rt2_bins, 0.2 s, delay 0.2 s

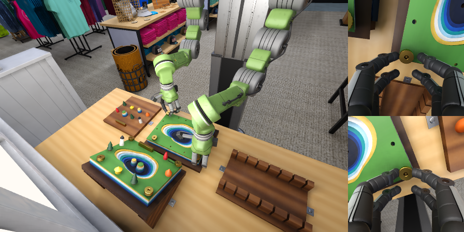R 420 -144 65, 1 0 -100, -34 -94 0, 17, tips 18 -17 147, 18 16 146, -18 17 146, -18 -18 146. L 583 111 64, 0 0 -100, -97 -25 0, 30, tips 18 27 147, 18 -20 147, -18 -20 147, -18 20 147. Base. Camera 873 235 622, -55 -44 -71, -54 83 -10

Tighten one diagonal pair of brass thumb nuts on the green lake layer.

0 128 128 129 128 128 128 226 128 128 128 128 129 128 128 128 128 128 128 128 128 127 128 128 128 129 247 128 119 124 128 140 121 128 140 121 128 116 122 128 128 128
